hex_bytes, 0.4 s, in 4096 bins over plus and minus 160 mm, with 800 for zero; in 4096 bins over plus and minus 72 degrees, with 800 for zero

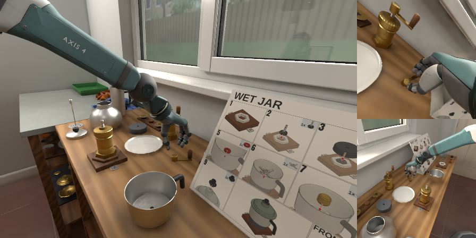R -6 299 529, 0 100 0, 84 0 55, 34, tips 15 22 124, 24 71 126, 6 71 126. Base. Camera 1152, 1 36 93, 100 -2 0

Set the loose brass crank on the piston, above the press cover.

7FB7F48FA800800800A46800800800800800800800800800800800800
